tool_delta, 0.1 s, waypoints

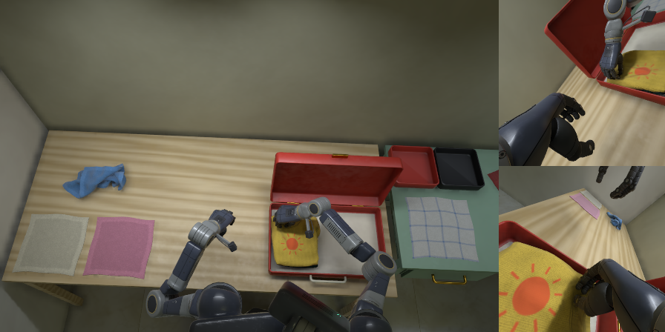R 186 1616 563, 0 100 0, -99 0 11, 8, tips 15 36 124, 21 59 125, 4 58 125, -13 59 122, -27 61 110. L -53 1467 494, 0 100 0, -50 0 -87, 49, tips 15 -15 124, 21 -79 126, 4 -80 125, -12 -80 122, -27 -82 109. Base. Camera 2450, 2 89 46, 100 -3 0

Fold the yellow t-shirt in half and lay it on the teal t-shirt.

R503503475500500502503t500500500i500502500m500501500r500500500l500500500 L500500500500500502499t500501500i500500500m500500500r500500500l500499500 B500500500
